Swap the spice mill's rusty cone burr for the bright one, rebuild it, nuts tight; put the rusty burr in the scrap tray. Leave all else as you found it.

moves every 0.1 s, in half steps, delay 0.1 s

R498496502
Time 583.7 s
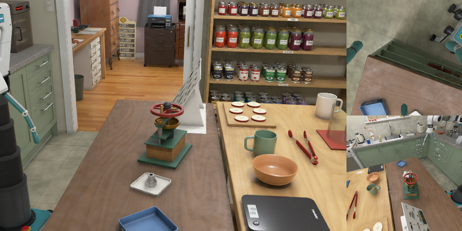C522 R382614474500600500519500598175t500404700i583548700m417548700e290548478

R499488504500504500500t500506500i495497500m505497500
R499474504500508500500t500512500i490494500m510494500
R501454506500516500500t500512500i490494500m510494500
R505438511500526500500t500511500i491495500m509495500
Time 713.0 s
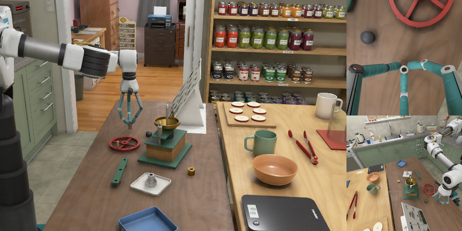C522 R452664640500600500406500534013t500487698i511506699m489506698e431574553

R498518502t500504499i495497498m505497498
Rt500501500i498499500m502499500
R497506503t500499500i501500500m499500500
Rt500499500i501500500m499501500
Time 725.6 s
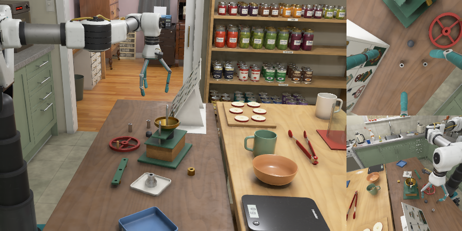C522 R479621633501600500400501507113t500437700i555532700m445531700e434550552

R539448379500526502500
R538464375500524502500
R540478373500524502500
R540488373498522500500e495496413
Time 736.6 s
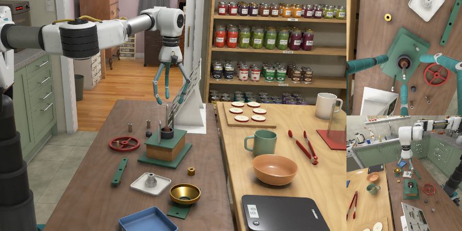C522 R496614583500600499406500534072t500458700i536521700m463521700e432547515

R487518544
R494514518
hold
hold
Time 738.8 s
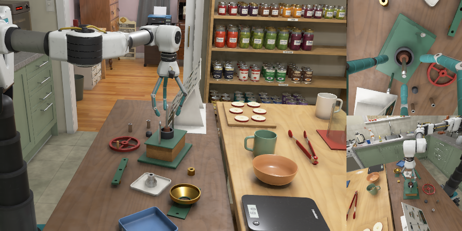C522 R495633587500600500406500534072t500458700i536521700m463521700e433557519

R496580501
R498574500t500503500i497499500m503498500
R498558502t500509500i493496500m507496500
R498540502t500512500i490494500m511494500
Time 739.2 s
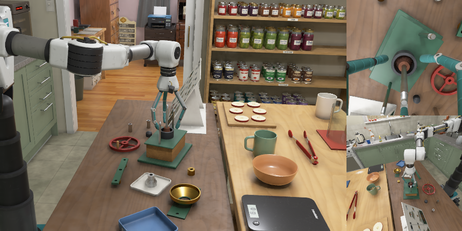C522 R495646586500600500406500534068t500460700i535520700m465520700e432564520

R498520502t500504499i495497499m505497499
Rt500510498i486492497m513492497
Rt500518495i476486493m522488493
Rt500521495i473484492m526486492
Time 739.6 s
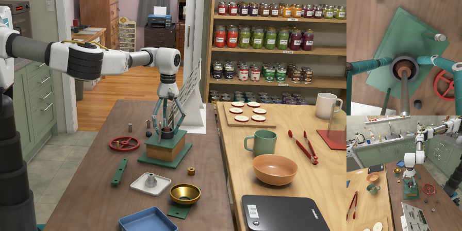C522 R495650586500600500406500534052t500468699i528517699m472516699e432566520

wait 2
R496486501
R496468501
R497440503e503466493
R497416503
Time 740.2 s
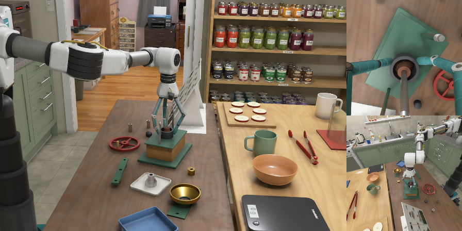C522 R495648586500600500406500534052t500468699i528517699m472516699e432564519

R497404503
R498400502
R498400502
R497400503
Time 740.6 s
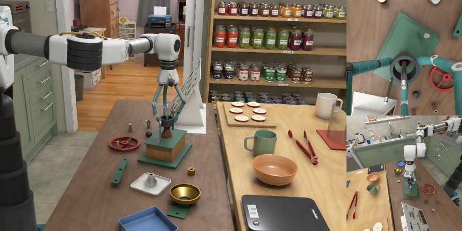C522 R495633586500600500406500534052t500468699i529517699m472516699e433556518

R497400503
R496404501e502452502
R494412489
R488422472
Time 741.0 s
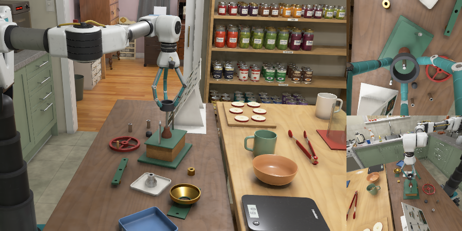C522 R495615586500600500406500534052t500468699i529517699m472516699e433548518

R478446435i474483491
R467466397e468486402
R458484366
R453492349
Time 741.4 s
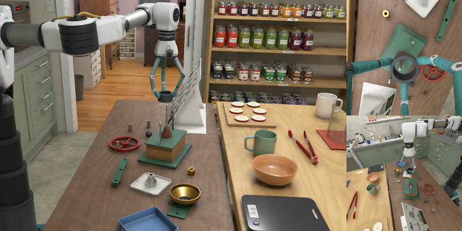C522 R491608571501600500406501534052t500468699i529516699m473517699e428545503

R452498345
R452506345e423510374
R450514347e419512383
R451524349i473485491e417514393
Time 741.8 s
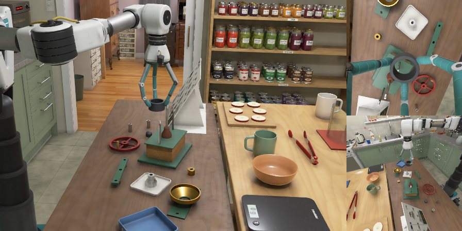C522 R484609548501600500406501534052t500468699i529516699m473517699e416547481

R453538353e413520400
R454552356e409526409
R456572364e413528421
R460588374
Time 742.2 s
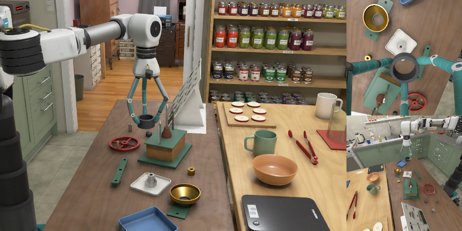C522 R477617522500600500406500534052t500468699i529516699m473517699e401550465

R466608391
R470622408
R477638431
R483646449e473542488
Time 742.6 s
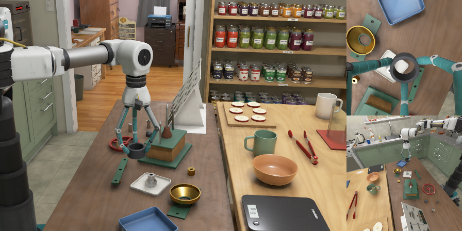C522 R471636503500600500406500534052t500468699i529516699m473517699e391557458

R487642468e489536498
R492626481t500519495m524485492
R494596493
R496564499
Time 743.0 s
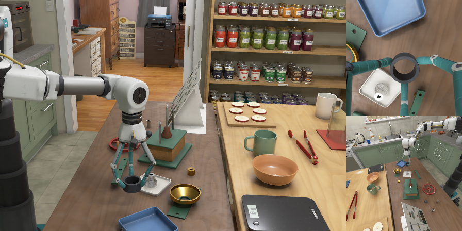C522 R470660498499600500406500534052t500468698i529516699m473516699e391563458

R496532501
hold
hold
hold
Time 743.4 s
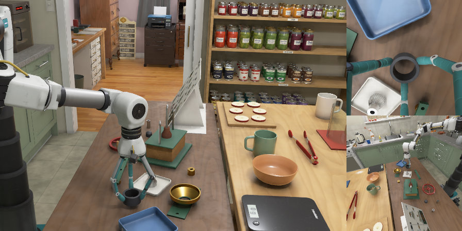C522 R470666497500600500406500534052t500468698i529516699m472516699e391565459

hold
R498504500
R498512500
R498516502
R498514502t500514497i479488494m518488495
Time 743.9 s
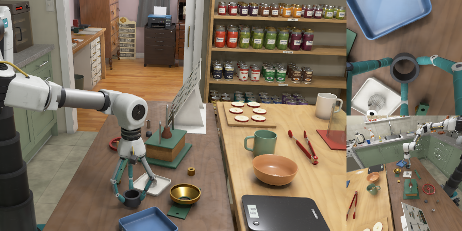C522 R470668497500600500406500534052t500468698i529516699m472516699e391565459

R497508503t500505499i493496499m506496499
R497504503t500499500i501500500m500501500
Rt500499500i501500500m499501500
Rt500499500i501501500m499501500
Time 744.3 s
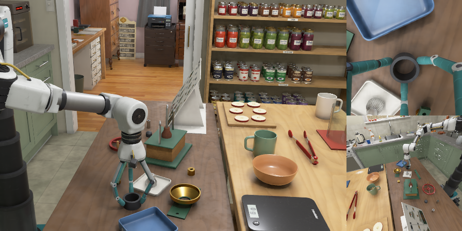C522 R470670497500600500406500534055t500467699i530517700m471517699e391566459

Rt500498500i501501500m498501500
Rt500494500i504503500m495503500
Rt500492501i506503500m494503500
hold
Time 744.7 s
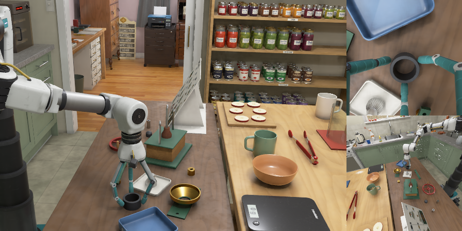C522 R470670497500600500406500534067t500460699i535520700m466520699e391566459

R496494501i502501500m497501500
R496480501
R498460502t500504500i497498500m503498500
R499424504t500509500i492496500m508495500
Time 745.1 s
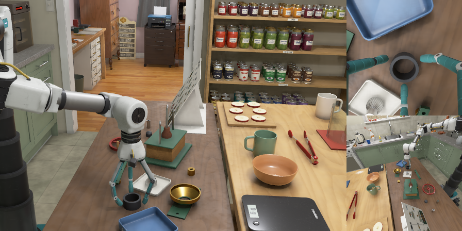C522 R469666497500600500406500534067t500460700i535520700m466520699e391565459

R500392508t500512500i489494500m510494500
R501368516t500512500i489494500m510494500
R504356530t500504499i496497499m504498499e501456496
R511358551t500511497i487493496m513493496e523456509
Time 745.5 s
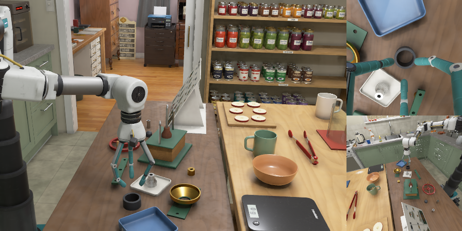C522 R470648499501600500406501534043t500473699i524514699m476514699e389559457

R517364570t500501500i499500500m501500500
R524380589t500507499i492495499m508496499
R527392607t500497501i504502502m496502502
R530410620t500498501
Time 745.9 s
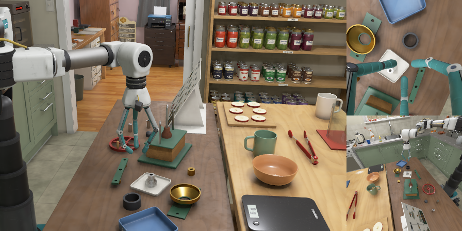C522 R474627513501600500406501534029t500478698i517510698m482511698e397553462

R533426632
R536444637e580480577
R538456643e582480586
R538468645e580484595
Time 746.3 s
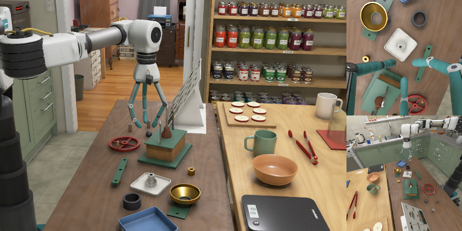C522 R480616535500600500406500534038t500475699i522513699m478513699e411549475

R538476647e576490602
R539484649e571494609
R539490649e566498615
R538494647e559496622
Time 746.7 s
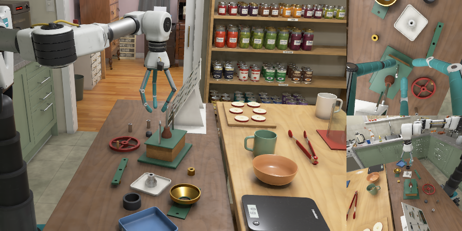C522 R487614560500600499406500534038t500475699i522513699m478513699e424548494

R538498643
R534502626
R525506603
R515512568
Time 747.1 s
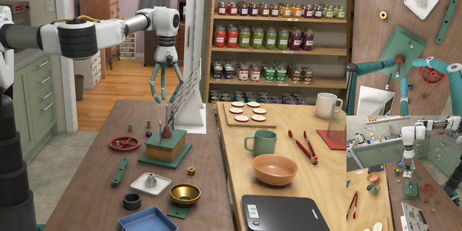C522 R494614584499600499406500534038t500475699i522513699m478513699e432548514

R506516538
R501512514
hold
R498500502
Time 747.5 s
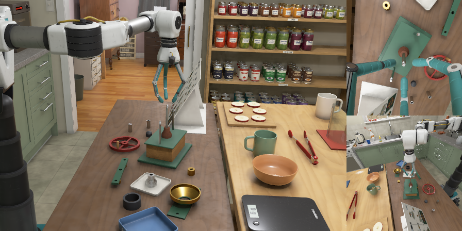C522 R495617586500600500406500534038t500475699i522513699m478513699e433549518

hold
hold
R497514505
R497532503
R497558503
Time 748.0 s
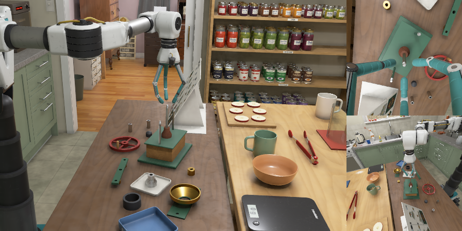C522 R495619587500600500406500534038t500475699i522513699m478513699e433550518

R498576502e498538500
R498586502e498540502
R498588502e496542501
R498588502e497546505
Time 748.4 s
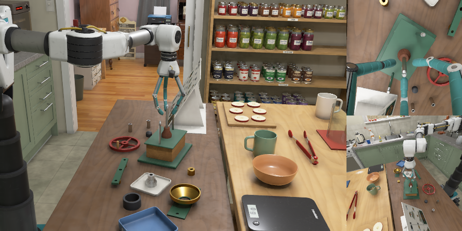C522 R495633587500600500406500534038t500475699i522513699m478513699e433557519

R496584501t500503500i498499500m502499500e497544505
R498566500t500508500i493496500m506496500
R496548501t500511500i490494500m510494500
R498524502t500503499i496498499m503498499
